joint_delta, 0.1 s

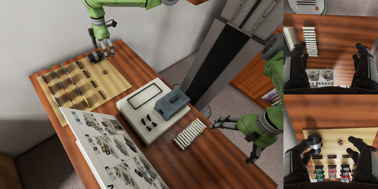R joints 25 4 39 50 38 -113 -78, 494 -388 113, 0 2 -100, 0 100 2, 92, tips 19 -54 147, 18 54 147, -18 54 147, -18 -54 147. L joints 20 -18 30 96 53 -139 -56, 382 305 151, 0 0 -100, -1 100 0, 126, tips 18 74 147, 18 -74 147, -18 -74 147, -18 74 147. Torso joints 812. Base. Camera 745 186 623, -39 -39 -83, -78 62 8

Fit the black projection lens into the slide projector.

R539580439449468554434501t500499500i500500500m500500500r500500500 B500500500
